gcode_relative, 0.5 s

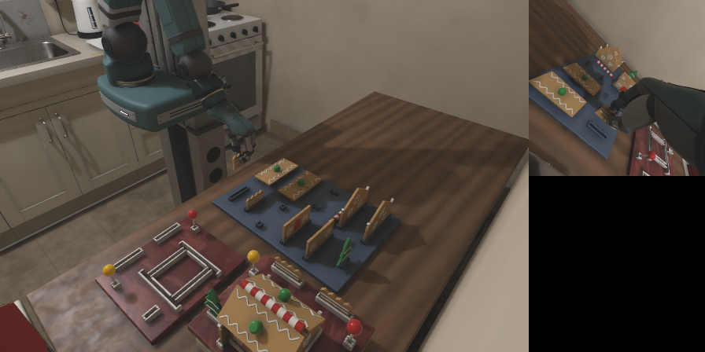R 17 417 986, 0 3 -100, -7 100 3, 1, tips 15 38 124, 24 54 125, 7 53 125. Base. Camera 479 945 1456, -57 -55 -61, -70 72 0

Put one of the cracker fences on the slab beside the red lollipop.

G91 G1 X-0.4 Y0.3 Z0.0 A0.1 B0.1 C0.0 S0.0
M100 (base) 52.8 0.0 0.1
